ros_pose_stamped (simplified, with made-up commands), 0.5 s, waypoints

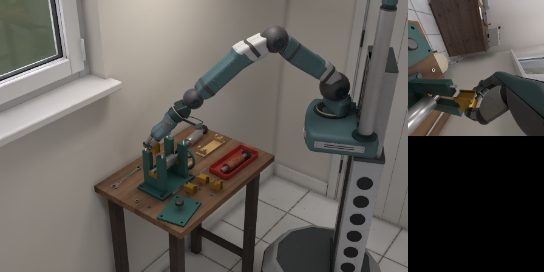R 706 307 220, 53 -25 -81, 43 90 0, 22, tips 16 28 124, 24 65 126, 7 65 125. Base. Camera 168 1896 1266, 18 -84 -52, -98 -21 0
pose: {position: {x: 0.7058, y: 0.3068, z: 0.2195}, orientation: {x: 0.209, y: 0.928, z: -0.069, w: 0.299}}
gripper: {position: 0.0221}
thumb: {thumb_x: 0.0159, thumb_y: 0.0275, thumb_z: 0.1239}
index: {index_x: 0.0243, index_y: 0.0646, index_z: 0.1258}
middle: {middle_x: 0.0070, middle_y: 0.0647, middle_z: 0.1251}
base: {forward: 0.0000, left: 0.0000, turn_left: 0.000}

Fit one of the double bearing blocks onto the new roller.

pose: {position: {x: 0.7024, y: 0.3079, z: 0.2150}, orientation: {x: 0.205, y: 0.926, z: -0.061, w: 0.313}}
gripper: {position: 0.0078}
thumb: {thumb_x: 0.0175, thumb_y: 0.0521, thumb_z: 0.1154}
index: {index_x: 0.0221, index_y: 0.0508, index_z: 0.1215}
middle: {middle_x: 0.0061, middle_y: 0.0531, middle_z: 0.1205}
base: {forward: 0.0001, left: 0.0000, turn_left: 0.000}
